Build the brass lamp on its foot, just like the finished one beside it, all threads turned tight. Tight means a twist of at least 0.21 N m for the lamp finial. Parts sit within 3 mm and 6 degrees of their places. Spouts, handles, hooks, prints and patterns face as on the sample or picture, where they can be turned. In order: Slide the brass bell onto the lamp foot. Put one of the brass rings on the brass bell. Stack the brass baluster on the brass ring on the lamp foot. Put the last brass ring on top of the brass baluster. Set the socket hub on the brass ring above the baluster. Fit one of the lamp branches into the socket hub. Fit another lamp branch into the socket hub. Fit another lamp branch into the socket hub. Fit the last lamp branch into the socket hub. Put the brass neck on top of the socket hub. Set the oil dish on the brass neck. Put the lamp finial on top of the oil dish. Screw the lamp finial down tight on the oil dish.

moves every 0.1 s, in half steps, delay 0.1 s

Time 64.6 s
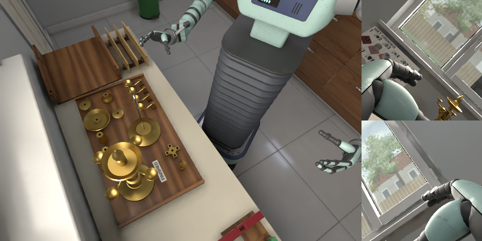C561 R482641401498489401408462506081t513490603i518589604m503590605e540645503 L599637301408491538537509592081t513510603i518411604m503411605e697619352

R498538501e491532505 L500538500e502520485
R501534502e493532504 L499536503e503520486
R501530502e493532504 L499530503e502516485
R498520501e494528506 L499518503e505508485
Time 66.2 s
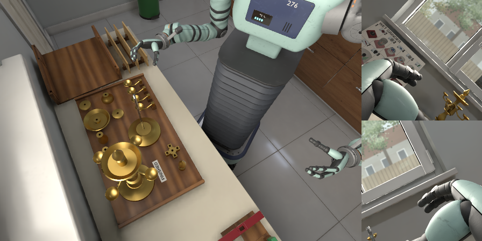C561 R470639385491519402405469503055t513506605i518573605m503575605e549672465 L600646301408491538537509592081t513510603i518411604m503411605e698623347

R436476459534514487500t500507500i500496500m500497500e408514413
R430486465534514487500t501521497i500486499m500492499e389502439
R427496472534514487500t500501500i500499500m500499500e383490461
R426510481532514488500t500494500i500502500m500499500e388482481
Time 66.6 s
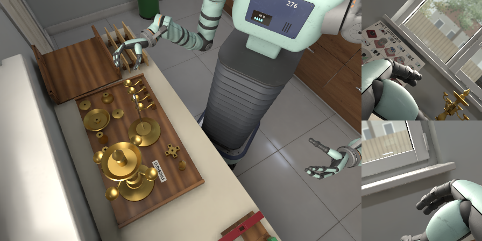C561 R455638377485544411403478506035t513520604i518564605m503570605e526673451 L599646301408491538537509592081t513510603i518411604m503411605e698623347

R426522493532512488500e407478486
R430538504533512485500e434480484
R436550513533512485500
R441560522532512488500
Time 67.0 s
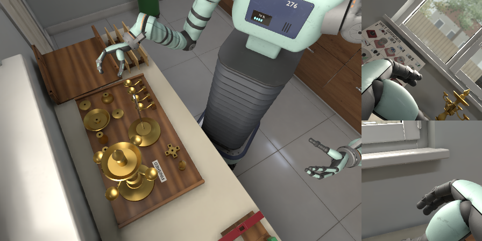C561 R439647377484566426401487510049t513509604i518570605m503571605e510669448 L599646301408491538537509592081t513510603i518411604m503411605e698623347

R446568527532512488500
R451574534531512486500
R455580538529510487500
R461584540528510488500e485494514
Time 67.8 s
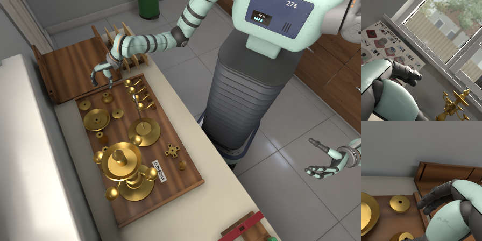C561 R421685392491591460402499521050t513508604i518570605m503571605e503666451 L599646301408491538537509592081t513510603i518411604m503411605e698623347

R493552504508502498500
R500526500
hold
hold
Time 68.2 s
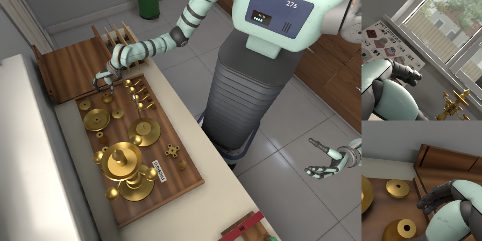C561 R420693393492593464402500522050t513508604i518570605m503571605e503666451 L599646301408491538537509592081t513510603i518411604m503411605e698623347

hold
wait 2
R498496501
R499494503
hold
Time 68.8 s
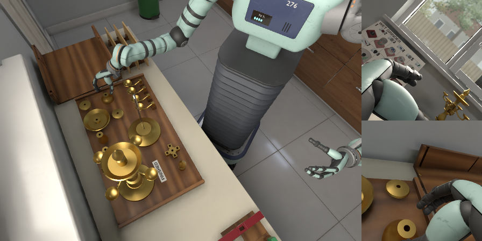C561 R420692393491593464402499522050t513508604i518570605m503571605e503666451 L599646301408491538537509592081t513510603i518411604m503411605e698623347

hold
hold
R502504499t500505500i500495500m500495500
R504512495
R504514495499500498500t500505500i500495500m500495500
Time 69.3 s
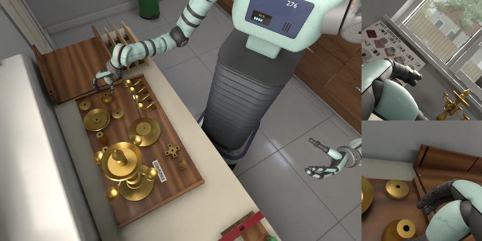C561 R421693392491593464402499522046t513510605i518568605m503568605e504666450 L599646301408491538537509592081t513510603i518411604m503411605e698623347

R504512495t500504500i500495500m500495500
R503508498t500504500i500495500m500495500
R503506501t500504500i500495500m500495500
R503502501t500504500i500495500m500495500
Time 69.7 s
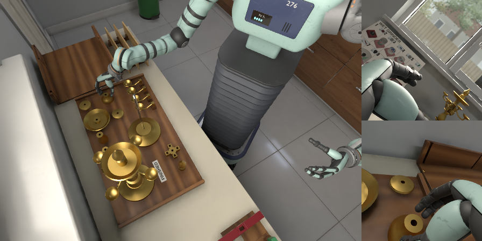C561 R421696391492593463402500522034t513515605i518562605m504562605e504666450 L599646301408491538537509592081t513510603i518411604m503411605e698623347

Rt500504500i500495500m500495500
Rt500504500i500494500m500495500
Rt500504500i500499500m500495500
Rt500505500m500495500
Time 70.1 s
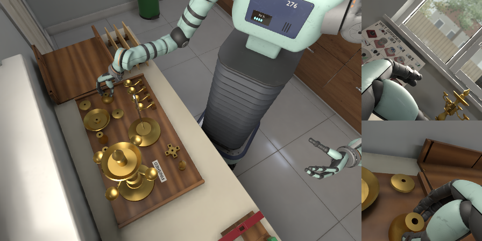C561 R421696391492593463402500522026t513519605i518558606m504557605e504666450 L599646301408491538537509592081t513510603i518411604m503411605e698623347

Rt500505500m500499500
Rt500504499i500495499m500499499
Rt500507498i500493498m500498498
Rt500507498i500493499m500497499
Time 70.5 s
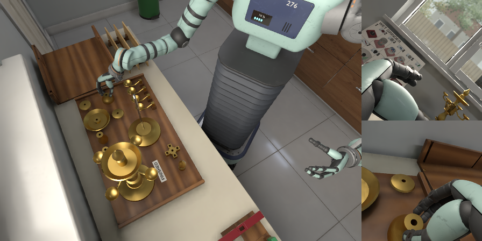C561 R422696391492593463402500522021t513522605i518556605m503555605e504666450 L599646301408491538537509592081t513510603i518411604m503411605e698623347

Rt500509498i500493499m500496500
Rt501510498i499493499m500496500
Rt501512497i499492498m500496499
hold
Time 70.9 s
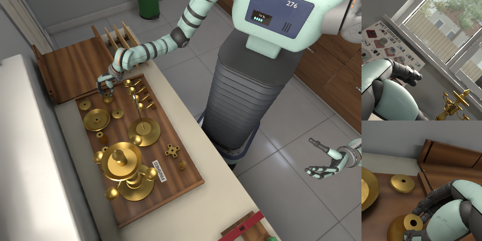C561 R422696391492593463402500522020t513521605i518554606m503554605e504666450 L599646301408491538537509592081t513510603i518411604m503411605e698623347

Rt501513497
R499500503
hold
Ri500492498
Rt502515496i500491497m500496499
Rt502517495i500490497m500495498
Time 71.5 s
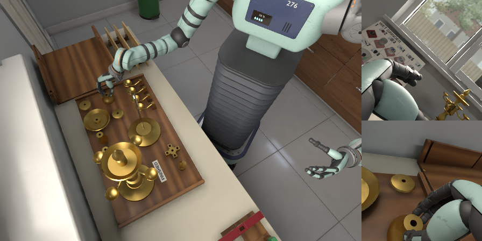C561 R422696391492593463402500522020t513521605i518554606m503554605e504666450 L599646301408491538537509592081t513510603i518411604m503411605e698623347

Rt502518495
R499490503
R499472503
R502442496i499489496
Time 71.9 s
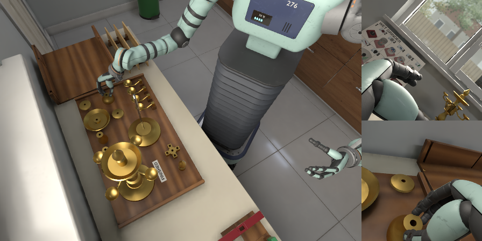C561 R422696391492593464402500522018t512522604i519554606m503553605e504666450 L599646301408491538537509592081t513510603i518411604m503411605e698623347

R511416487500496500500e487494482
R518400480500494500500e485490472
R523394472500494500500e486490457
R526396466500492500500
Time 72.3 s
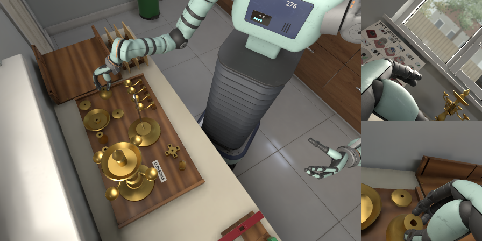C561 R424677388493593463402500519018t512523604i518554606m503553605e502665444 L599646301408491538537509592081t513510603i518411604m503411605e698623348

R531400463502492499500
R535402461502492499500
R538404458503490501500
R543406455501488502500
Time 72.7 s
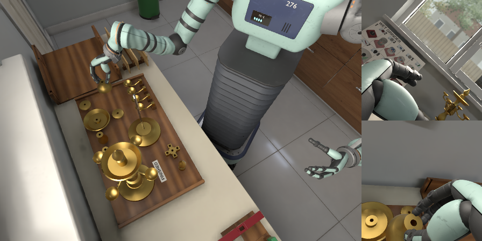C561 R431657379496593464401500513018t512523604i518554606m503553605e500661428 L599646301408491538537509592081t513510603i518411604m503411605e698623347

R547410453500488500500t504516495i499488496m501497499e500466426
R548414452502488499500e493462434
R551416453502488499500e500460430
R556422450502488499500e518458421
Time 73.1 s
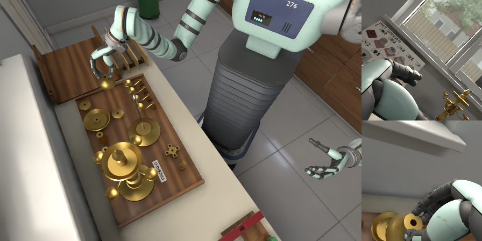C561 R440640370498594465400500505018t513523604i519554606m504553605e500655417 L599646301408491538537509592081t513510603i518411604m503411605e698623348

R562426449502486499500e531456419
R567434448502486499500
R573446447503488501500
R571466451501488502500
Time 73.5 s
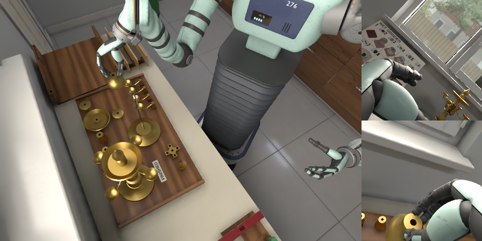C561 R453625358502594466400500495018t513523604i519554606m504553605e506646400 L599646301408491538537509592081t513510603i518411604m503411605e698623348

R559492462500490500500e533500485
R540514478e514516508
R518528491499496498500
R504526500
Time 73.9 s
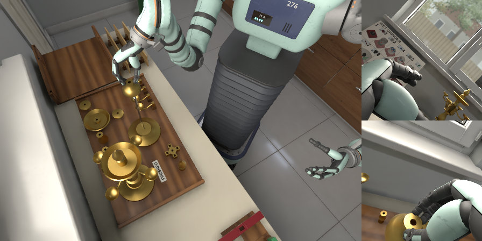C561 R467624349503594467401500489018t514523604i519554606m504553605e514646396 L599646301408491538537509592081t513510603i518411604m503411605e698623348

hold
R500498504500500500500
hold
hold
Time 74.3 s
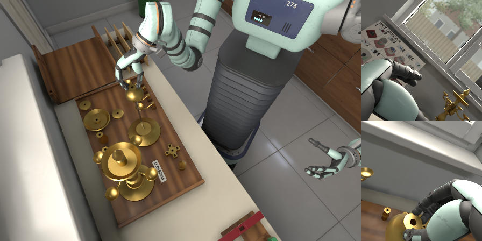C561 R467627348504594467401500488018t514523604i519554606m504553605e514648397 L599646301408491538537509592081t513510603i518411604m503411605e698623348

hold
hold
R498494504
hold
R499494505
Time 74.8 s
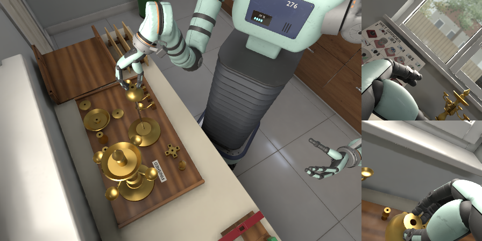C561 R467627348504594467401500488018t514523604i519554606m504553605e513647397 L599646301408491538537509592081t513510603i518411604m503411605e698623348

hold
hold
R499498505i498487495m500498500
R497500507
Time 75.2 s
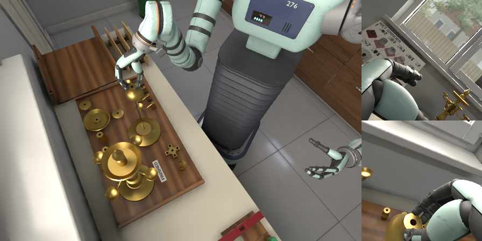C561 R467627349504594467401500488018t514523604i519554606m504553605e514647397 L599646301408491538537509592081t513510603i518411604m503411605e698623348

R497498507
R497498507
R498502504
R499504503
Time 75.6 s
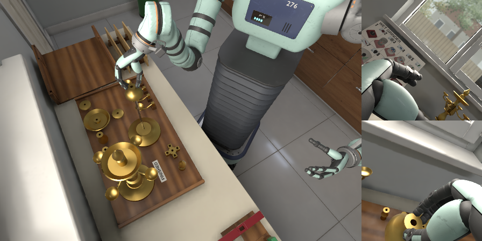C561 R466628349504594467401500488018t514523604i517555605m504553605e513648398 L599646301408491538537509592081t513510603i518411604m503411605e698623348

R500504504
R500504504
hold
R499498503
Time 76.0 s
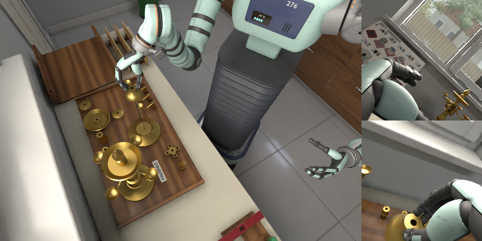C561 R466630349504594468401500488018t514523604i517555605m504553605e513649400 L599646301408491538537509592081t513510603i518411604m503411605e698623348

hold
hold
R502500503502500503500
R502508503506500506500
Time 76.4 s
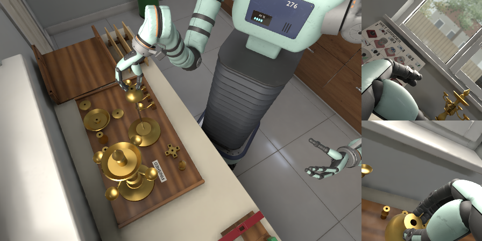C561 R466630349504595468401500488018t514523604i517555605m504553605e513650400 L599646301408491538537509592081t513510603i518411604m503411605e698623348

R502520503501500506500
R500532504495500503500
R499550505490500499500e483536557
R498576504492500498500t499517495i500488497m500494498e471544580
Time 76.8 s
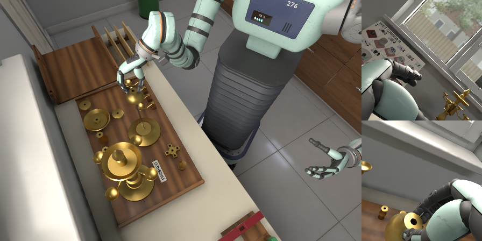C561 R467634350499594467401495488021t516522604i517555605m504556606e510654407 L600646301408491538537509592081t513510603i518411604m503411605e698623347

R496604498t497515496i500488497e460542596
R491500493500500500500t494508499i499489498m500492498
Rt494507499i499491498
hold
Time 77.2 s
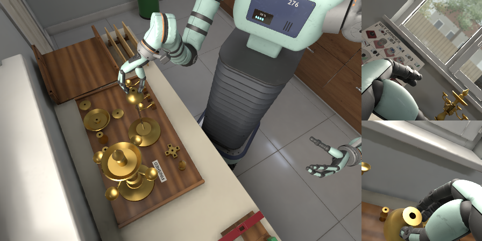C561 R467635351499593463401494488022t517521604i518556606m503556606e509655409 L600646302408491538537509592081t513510603i518411604m503411605e698623347

R500496504t500508498i500494498
Rt500505499i500497500m500498500
R503496505t500504499i500497500
Rt499495502i500504502m500501501
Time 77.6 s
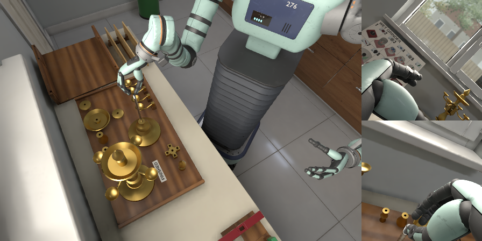C561 R466636350499593464401494488008t513529603i518549604m503551605e509655409 L599646301408491538537509592081t513510603i518411604m503411605e698623348

Rt499499502i500499502m500496501
Rt500500502i500498501
Rt500504501i500494500m500495500
Rt500506499i500493499m500494499
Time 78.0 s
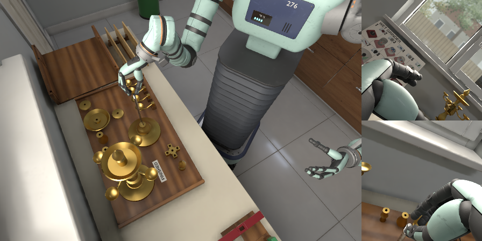C561 R466636349499593464401494488007t513528605i518548606m503548606e509655409 L599646301408491538537509592081t513510603i518411604m503411605e698623347

Rt500498500i500503500m500504500
Rt500491500i500512500m500511500
Rt500484500i500519500m500517500
Rt500485500i500517500m500515500
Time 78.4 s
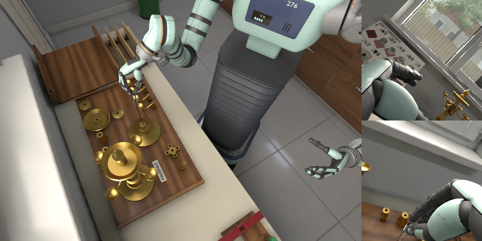C561 R466636350499593464401494488007t513529605i518548606m503549605e509655409 L599646301408491538537509592081t513510603i518411604m503411605e698623348

Rm500510500
hold
hold
hold
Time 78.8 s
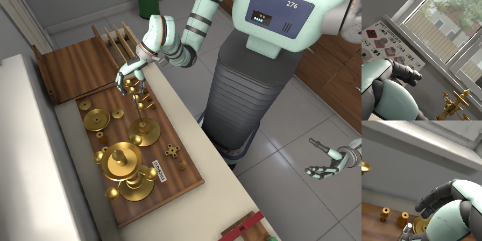C561 R466636349499593464401494488038t513514605i518565606m503564605e509655409 L599646301408491538537509592081t513510603i518411604m503411605e698623348

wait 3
R500496504
R499492505
R500484507
R501476509
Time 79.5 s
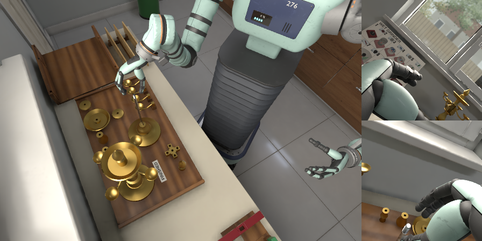C561 R466635350499593464401494488038t513514605i518565606m503565605e509655408 L599646301408491538537509592081t513510603i518411604m503411605e698623348

R499468510
R499466510
R501474509
R500482507
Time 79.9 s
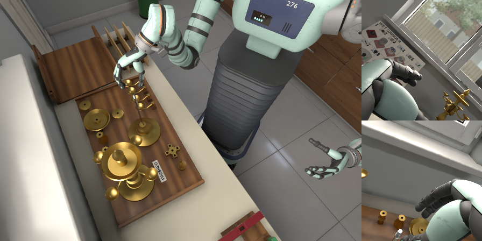C561 R466629351499593464401494488038t513514605i518565606m503565605e511652404 L599646301408491538537509592081t513510603i518411604m503411605e698623348

R499490505
hold
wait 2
Rt500498500i500502500m500499499
Rt500492501i499509501m500488493
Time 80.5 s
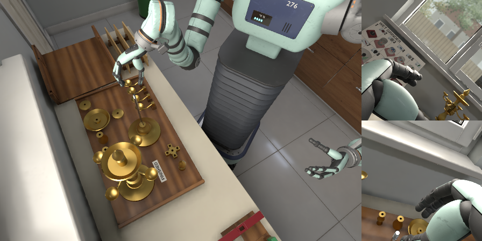C561 R466627352499593464401494488038t513514605i518565606m503564605e512651402 L599646301408491538537509592081t513510603i518411604m503411605e698623348

Rt500484500i497517500m501478480
Rt500479499i496520498m502475466
Rt500482498i496515497m501484465
Ri498508498m501494481
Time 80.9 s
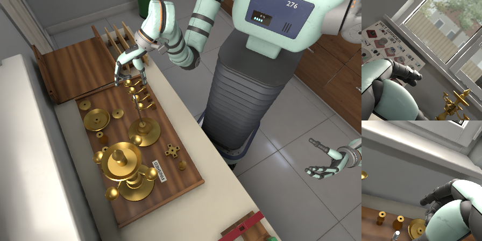C561 R466627352499593464401494488053t512496605i515584605m504539579e512651402 L599646301408491538537509592081t513510603i518411604m503411605e698623348

Rm501498493
Rm500500496
Rt500503501i500499500
R495490510t500509500i499494502
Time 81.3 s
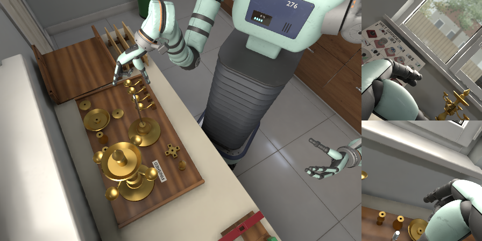C561 R466627352499593464401494488061t512490603i513589604m505536564e512651402 L599646301408491538537509592081t513510603i518411604m503411605e698623348

R488480519t500509499i499491498e491488493
R466486532499502498500i500492498e478492506
R439502550499504498500t500505494i500495496e463502527
R423522558497504499500t500505496i500497497e449514551
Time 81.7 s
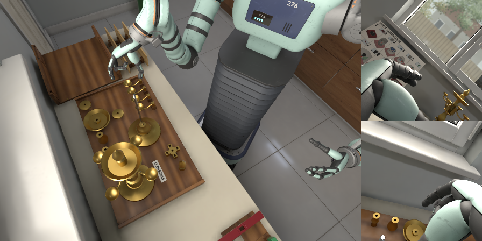C561 R461625357499593463401495489046t513499603i513579603m505537562e510650402 L600646301408491538537509592081t513510603i518411604m503411605e698623348

R419538556496504498500t500506500i500495500m500500499e446522570
R419550551496506498500t500500499i500498497m500499500e449522582
R423556546497506499500t500503499i500497500m500499500e455520588
R427562542497506499500t501508498i501493500m500500498e464518587
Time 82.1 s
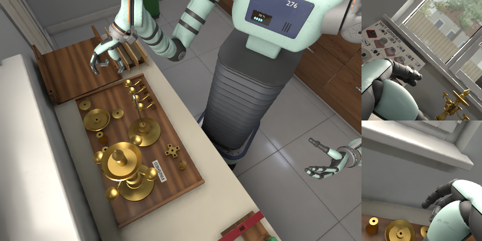C561 R441637369499592462400497493039t513504600i513574600m505536562e497655421 L599646301408491538537509592081t513510603i518411604m503411605e698623348

R428566539497506499500t500499498i500501499m500501500
R428570536496506498500t500501500i500498499
R431572532496506498500t500505500i500494498m500500498
R433576528496504500500t500497499i500503498m500500501
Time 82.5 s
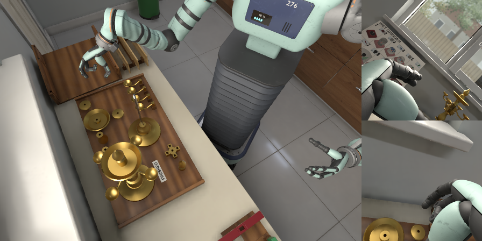C561 R427650375500592460400498497035t513506599i513572600m505537562e492657433 L599646301408491538537509592081t513510603i518411604m503411605e698623348

R437580526496504500500
R440582524497506499500
R442584521497506499500
R443586518497504499500
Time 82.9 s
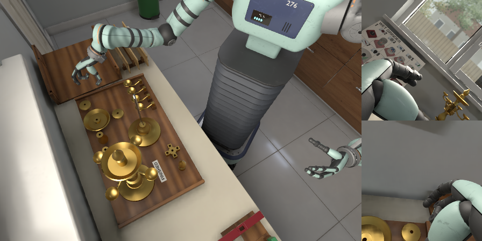C561 R411670381499591458400500501040t513504597i513575598m505537562e489657444 L599646301408491538537509592081t513510603i518411604m503411605e698623348

R447588513497504499500
R451590508498504501500
R458592504498504501500
R474580499
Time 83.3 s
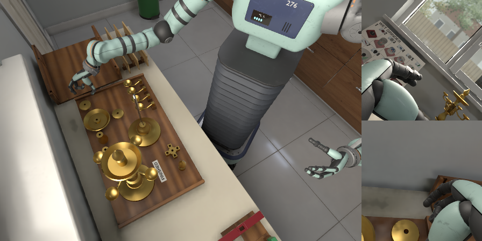C561 R400691384499590456400500504040t513503597i513575598m505537562e486653443 L599646301408491538537509592081t513510603i518411604m503411605e698623348

R490560495498502501500
R500536493
hold
hold
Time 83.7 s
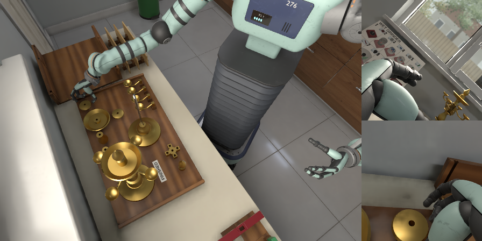C561 R398700382498590456400500504040t513503597i513575598m505537562e485652440 L599646301408491538537509592081t513510603i518411604m503411605e698623348

hold
R501498502
hold
hold
R502498499
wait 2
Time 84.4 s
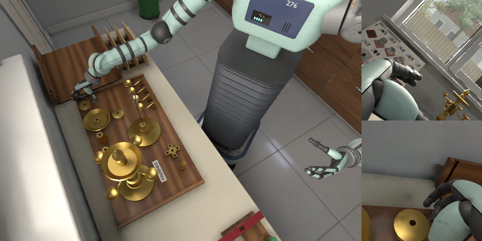C561 R398700382498590456400500504040t513503597i513575598m505537562e485652440 L599646301408491538537509592081t513510603i518411604m503411605e698623348

R499506498
R500516496
R500516496
R498510497
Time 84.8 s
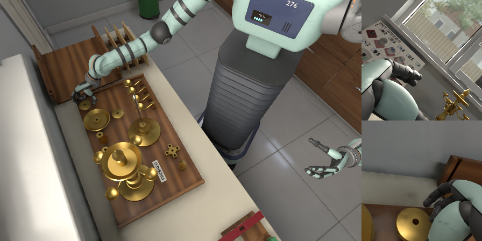C561 R398703381498590456400500504040t513503597i513575598m505537562e485651438 L599646301408491538537509592081t513510603i518411604m503411605e698623348

R499504498
R501500502502500499500
hold
hold
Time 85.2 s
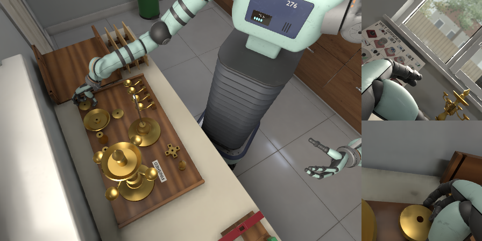C561 R398704381498590456400500504040t513503597i513575598m505537562e484651437 L599646301408491538537509592081t513510603i518411604m503411605e698623348

R501500502t500502497i500497497
R501502502t500505494i500495494
R501504502i500495494
R500502500t500504496i499500500
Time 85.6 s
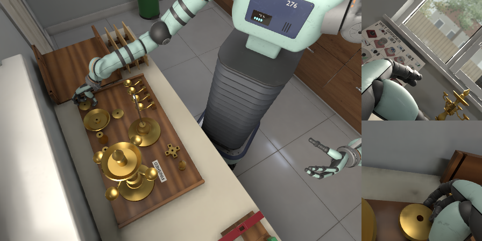C561 R398705381499590457400500504035t513507594i513572594m505537562e484651437 L599646301408491538537509592081t513510603i518411604m503411605e698623348

R500500500t500506498i500502503
hold
Rt499500500i500500499
R501502502t500502500i500495498m500500499
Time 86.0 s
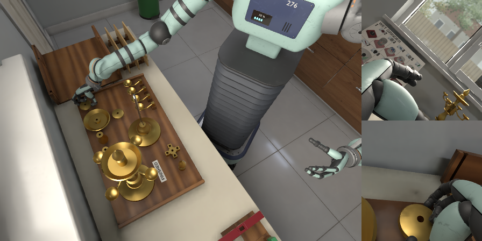C561 R398705381498590456400500504030t513512591i513572595m505537562e484650436 L600646301408491538537509592081t513510603i518411604m503411605e698623348

Rm500500498
Rt500504499i500494497m500500497
hold
Rm500500498
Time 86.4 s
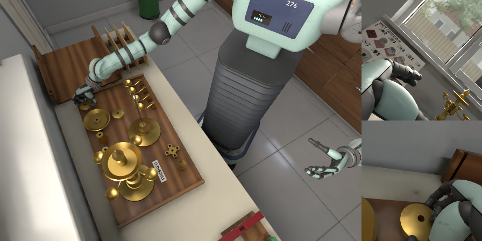C561 R398705381498590456400500504030t513511591i513570593m505537561e484650436 L599646301408491538537509592081t513510603i518411604m503411605e698623348

hold
hold
R501484502
R503464501
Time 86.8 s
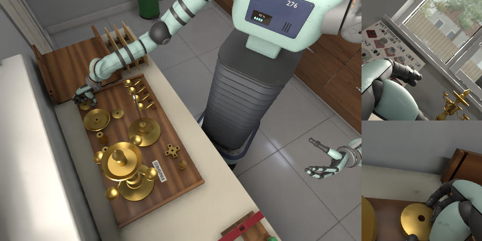C561 R398705381499590457400501504028t513512591i513569591m505537559e484650436 L599646301408491538537509592081t513510603i518411604m503411605e698623348

R509440495t500505499i501495500m500500499
R522418489
R534406482501498502500t500506499i501493499m500500498
R542404477503496501500e511510503
